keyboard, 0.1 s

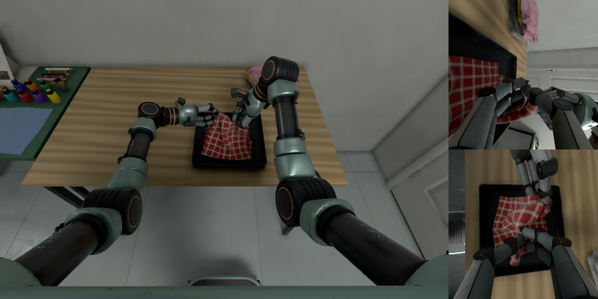R 46 537 503, -40 90 14, 2 -15 99, 0, tips 0 -5 142, 12 7 145, -12 6 144. L -25 554 549, 89 30 33, 32 -95 -1, 0, tips 0 6 143, 12 -5 145, -12 -6 145. Base. Head 0 54. Camera 1478, 0 81 58, 100 0 0

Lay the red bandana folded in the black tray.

R> d1 f2 i1 L> a4 i2
